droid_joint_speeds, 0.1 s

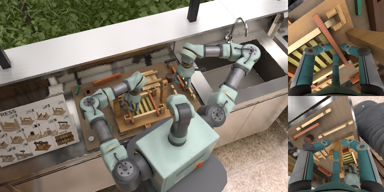R joints 121 74 -111 132 -114 111 92, 337 -345 217, 0 0 -100, -33 95 1, 33, tips 0 -24 147, 21 12 147, -22 12 146. L joints 84 -2 -95 89 -141 121 125, 448 -55 88, 8 22 -97, 25 94 23, 29, tips 0 24 147, 18 -12 146, -18 -12 146. Torso joints 402. Base. Camera -245 350 1352, 46 -34 -82, -59 -81 0

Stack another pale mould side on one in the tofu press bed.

[-0.48, 0.00, -0.05, 0.01, -0.26, -0.39, 0.88, 0.77, 0.000, 0.000, 0.000, 0.000, 0.000, 0.000, 0.000, 0.000, 0.000, 0.31, 0.01, 0.14, 0.08, 0.19, 0.21, -0.09, 0.79, 0.000, 0.000, 0.000, 0.000, 0.000, 0.000, -0.009, 0.003, 0.007, 0.000, 0.000, 0.000, 0.00]
